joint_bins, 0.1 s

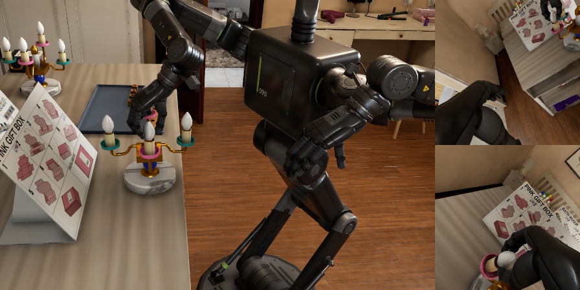R joints 120 27 -110 121 74 -81 102, 418 -72 1100, -2 -4 -100, 99 -15 -1, 25, tips 15 27 124, 24 67 125, 6 67 125, -10 42 56, -22 42 51. L joints 69 120 -39 140 117 -64 9, 236 342 1183, 1 0 -100, -94 33 -1, 96, tips 15 12 123, 21 -106 124, 4 -106 125, -13 -107 122, -28 -104 102. Torso joints 355. Base. Camera 799 811 1652, -48 -70 -52, -84 54 5

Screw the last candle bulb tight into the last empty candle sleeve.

127 121 129 121 136 117 146 27 128 128 128 128 128 128 128 128 128 128 128 128 128 128 128 128 128 128 128 128 128 128 255 128 128 128 128 128 128 128 128 128 128 128 128 128 128 128 128 128 128 128
